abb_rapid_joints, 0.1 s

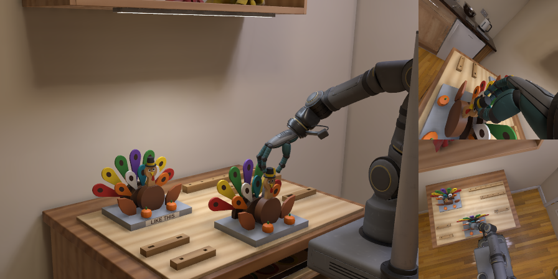R joints 13 -21 14 137 56 51 -91, 350 126 1073, 7 9 -99, 50 86 11, 29, tips 11 26 104, 19 68 106, 2 66 106. Torso joints 581. Base. Camera -518 1116 1464, 74 -64 -23, -65 -76 2
MoveAbsJ [12.9,-20.7,13.6,137.1,55.6,51.2,-91.1], vmax, fine, tool0;
g_MoveTo 28.6;
Set_thumb [11.4,25.6,104.1];
Set_index [19.3,67.5,105.8];
Set_middle [2.5,66.0,106.4];
Set_torso [580.6];
Set_base [0.0,0.0,0.0];

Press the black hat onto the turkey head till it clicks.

MoveAbsJ [15.3,-26.3,15.3,133.8,52.8,57.9,-84.1], vmax, fine, tool0;
g_MoveTo 48.6;
Set_thumb [12.1,11.0,104.1];
Set_index [17.8,72.3,105.1];
Set_middle [3.1,72.8,105.2];
Set_base [0.1,0.0,0.0];
